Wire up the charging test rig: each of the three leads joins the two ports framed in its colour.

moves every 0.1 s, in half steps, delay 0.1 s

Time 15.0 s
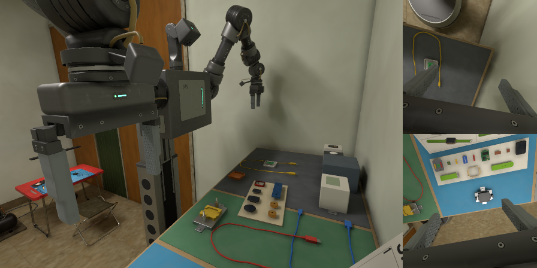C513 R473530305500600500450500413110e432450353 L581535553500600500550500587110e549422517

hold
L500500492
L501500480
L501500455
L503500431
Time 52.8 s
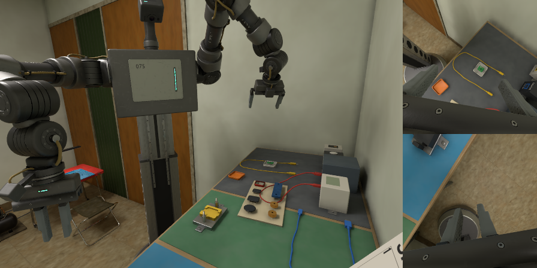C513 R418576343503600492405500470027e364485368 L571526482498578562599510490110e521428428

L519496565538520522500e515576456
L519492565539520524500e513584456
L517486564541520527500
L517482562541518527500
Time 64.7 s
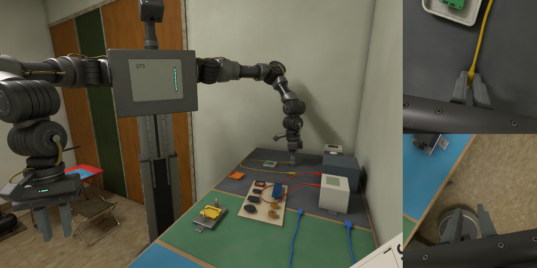C513 R418576343502600492405500470027e364485368 L617603498506600497543500590011e599485538

L524416520
L553432544
L582460566500500500500e486486532
L601484581e494498517
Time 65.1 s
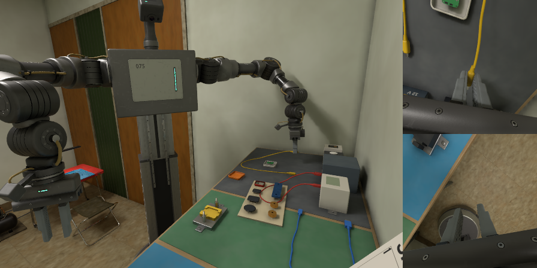C513 R418576343503600492405500470027e364485368 L622589502506600497543500590011e596479545

L610504579500502500500
L608520564500506500500
L593538534500512498500
L573550498500516498500
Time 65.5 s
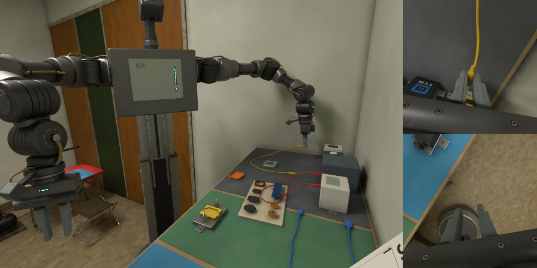C513 R418576343502600492405500470027e364485368 L646590518505600496545501589011e598483540

L553548478500516498500
L539530475502510499500
L525512484
L510502492
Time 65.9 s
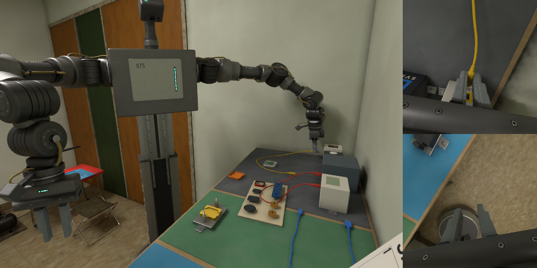C513 R418576342502600492405500470027e364485368 L655597515505600496553501585011e601490529

hold
hold
hold
hold
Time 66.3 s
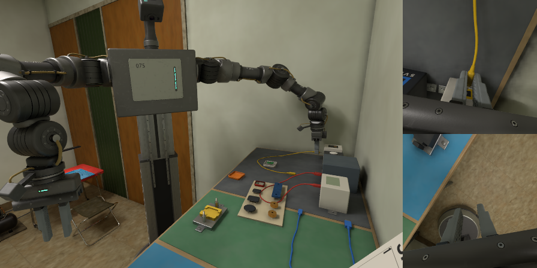C513 R418576343502600492405500470027e364485368 L657597514506600497553500585011e601491527

L503500497
L506500493
L506500493
L506500493
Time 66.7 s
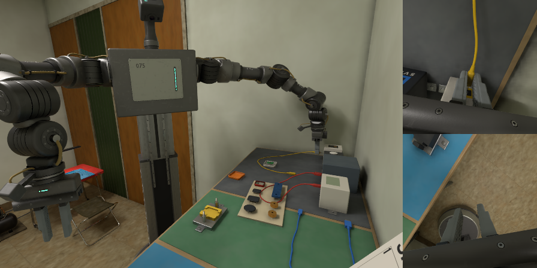C513 R418576343502600492405500470027e364485368 L657597514506600497553500585011e602492526

L507500496
L507500496
L510502492498500500500
L517502488499500498500
